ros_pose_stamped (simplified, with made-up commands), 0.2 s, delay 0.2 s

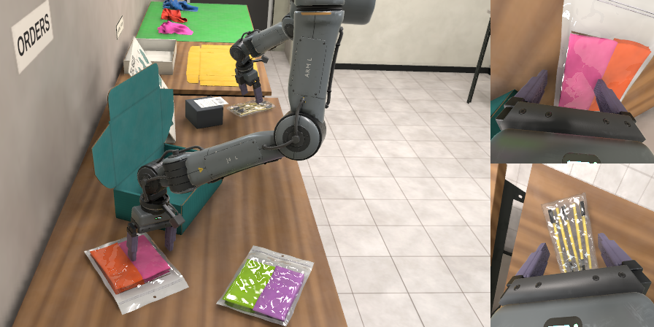R 218 -694 65, -23 -20 -95, -66 75 0, 94. L 378 283 27, 9 7 -99, 75 65 11, 90. Base. Camera 79 1286 863, 7 -87 -49, -99 -10 5
right_pose: {position: {x: 0.2177, y: -0.6941, z: 0.0645}, orientation: {x: 0.347, y: -0.925, z: 0.053, w: 0.146}}
right_gripper: {position: 0.0938}
left_pose: {position: {x: 0.3780, y: 0.2826, z: 0.0268}, orientation: {x: 0.416, y: 0.908, z: 0.049, w: 0.025}}
left_gripper: {position: 0.0903}
base: {forward: 0.0000, left: 0.0000, turn_left: 0.000}

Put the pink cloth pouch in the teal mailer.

right_pose: {position: {x: 0.2178, y: -0.6946, z: 0.0647}, orientation: {x: 0.347, y: -0.925, z: 0.053, w: 0.146}}
left_pose: {position: {x: 0.3800, y: 0.2847, z: 0.0135}, orientation: {x: 0.414, y: 0.907, z: 0.074, w: 0.032}}
left_gripper: {position: 0.0525}
